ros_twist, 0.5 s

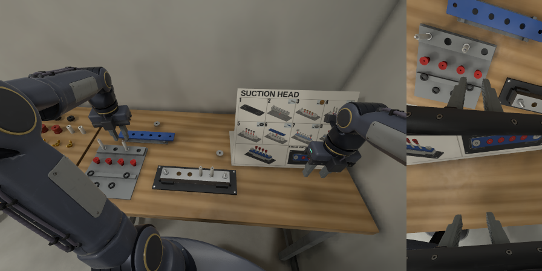R 438 -183 141, 0 0 -100, 29 -96 0, 40. L 353 458 140, 0 0 -100, 45 -89 0, 25. Base. Camera 46 29 632, 63 24 -74, 36 -93 0

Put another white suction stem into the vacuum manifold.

right_twist: {linear: {x: 0.000, y: 0.001, z: 0.000}, angular: {x: 0.00, y: 0.00, z: 0.00}}
right_gripper: {position: 0.040}
left_twist: {linear: {x: -0.010, y: 0.214, z: -0.049}, angular: {x: 0.00, y: 0.00, z: 0.12}}
left_gripper: {position: 0.025}
cmd_vel: {linear: {x: 0.000, y: 0.000}, angular: {z: 0.000}}
